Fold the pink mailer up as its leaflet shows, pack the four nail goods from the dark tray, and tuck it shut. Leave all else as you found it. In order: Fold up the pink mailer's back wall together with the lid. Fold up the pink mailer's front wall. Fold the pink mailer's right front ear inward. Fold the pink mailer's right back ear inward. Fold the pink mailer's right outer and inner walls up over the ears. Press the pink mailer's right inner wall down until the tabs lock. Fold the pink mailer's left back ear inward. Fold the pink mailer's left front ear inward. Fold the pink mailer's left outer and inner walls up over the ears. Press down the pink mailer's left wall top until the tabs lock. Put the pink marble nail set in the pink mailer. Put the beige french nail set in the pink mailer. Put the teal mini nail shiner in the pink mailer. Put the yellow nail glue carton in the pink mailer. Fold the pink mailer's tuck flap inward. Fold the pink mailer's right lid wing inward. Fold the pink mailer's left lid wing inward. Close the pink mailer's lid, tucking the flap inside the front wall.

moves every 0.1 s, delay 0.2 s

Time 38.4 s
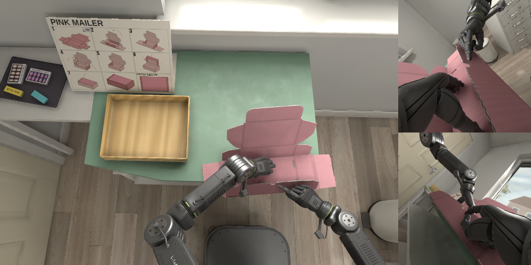C574 R581761269447574542443432546000t527565579i524597600m505534554r492531549l482531545e644719178 L555760286501600505401502483081t513510603i517410604m500408605r489410602l477413587e476707235

R502502502499500499500i499497501 Lt500501500
Ri499495502 Lm506502501
R501501501l500500501
R501499497501500502500i500496502l500500501 Lm507503501
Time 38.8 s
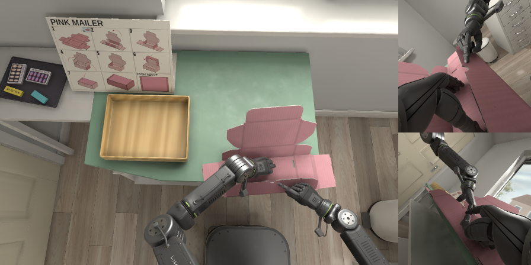C574 R581761270449575542442434547000t527565579i524598600m505534554r492531549l482532545e645718179 L555760286501600505401502483081t513511603i517410604m500408605r489410602l476413586e476707235

R501496493502500504500i500495502 Lt499501500m507503501
R502494486504500505500i499494502 Lm507503501
R503493480504500505500i499494502 Lt499500500m508504502
R503495475504501505500
